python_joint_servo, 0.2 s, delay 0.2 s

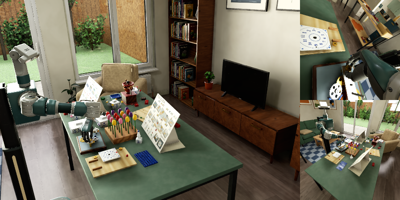R joints 82 22 -109 100 99 -100 -146, 379 -67 841, 0 1 -100, -71 -71 0, 17, tips 15 31 125, 24 63 126, 6 62 125, -10 40 66, -21 39 60. Torso joints 705. Base. Camera 90 -1713 1787, 39 84 -38, 90 -43 -4
arm.servo_j([1.428, 0.385, -1.910, 1.752, 1.731, -1.738, -2.540])
arm.gripper.move(0.017)
arm.move_thumb(0.015, 0.031, 0.125)
arm.move_index(0.024, 0.063, 0.126)
arm.move_middle(0.006, 0.062, 0.125)
arm.move_ring(-0.010, 0.040, 0.066)
arm.move_little(-0.021, 0.039, 0.060)
torso.move(0.705)
base.move(0.000, 0.000, 0.000)

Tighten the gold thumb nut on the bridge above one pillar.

arm.servo_j([1.368, 0.582, -1.805, 1.705, 1.964, -1.475, -1.973])
arm.gripper.move(0.000)
arm.move_thumb(0.016, 0.041, 0.121)
arm.move_index(0.023, 0.059, 0.124)
arm.move_middle(0.006, 0.059, 0.124)
arm.move_ring(-0.009, 0.040, 0.060)
arm.move_little(-0.020, 0.039, 0.054)
